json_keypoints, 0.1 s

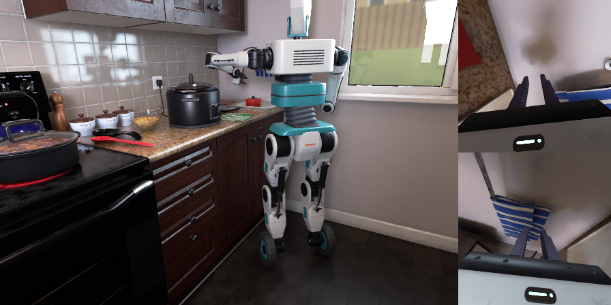R 528 -71 1124, 98 -13 12, 11 -13 -99, 32. L 732 101 1072, 75 -58 -33, 16 -32 93, 32. Base. Camera -1442 732 1226, 93 -21 -31, -23 -97 -3
{"right": {"points": [409.7, -55.7, 1109.7, 525.1, -67.6, 1149.8, 530.6, -74.1, 1098.8]}, "left": {"points": [642.9, 170.1, 1112.0, 736.6, 92.3, 1096.5, 728.0, 109.1, 1048.0]}, "base": [0.0, 0.0, 0.000]}

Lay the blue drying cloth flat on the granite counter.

{"right": {"points": [411.8, -52.5, 1105.2, 525.2, -68.7, 1149.3, 532.0, -76.3, 1098.6]}, "left": {"points": [644.1, 167.1, 1106.7, 737.1, 86.9, 1104.1, 732.4, 100.0, 1054.0]}, "base": [-0.1, 0.0, 0.000]}
